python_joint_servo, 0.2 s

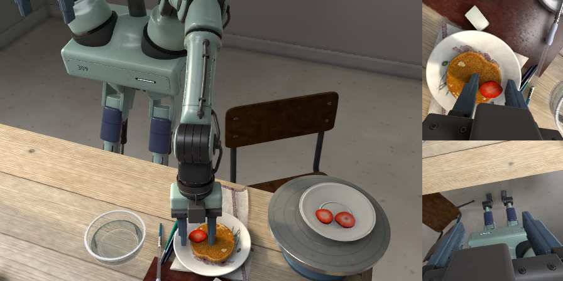R joints -37 16 8 90 -21 85 48, 297 9 361, 0 0 -100, 0 -100 0, 94. L joints 21 49 -1 63 -21 47 8, 513 414 38, 15 6 -99, 35 -94 0, 45. Torso joints 318. Camera 985 597 746, -71 -23 -66, -31 95 0
right.servo_j([-0.645, 0.274, 0.146, 1.572, -0.362, 1.482, 0.836])
right.gripper.move(0.094)
left.servo_j([0.368, 0.851, -0.011, 1.095, -0.358, 0.827, 0.139])
left.gripper.move(0.045)
torso.move(0.318)

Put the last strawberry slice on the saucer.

right.servo_j([-0.645, 0.275, 0.146, 1.571, -0.362, 1.483, 0.836])
left.servo_j([0.372, 0.853, -0.007, 1.093, -0.355, 0.826, 0.135])
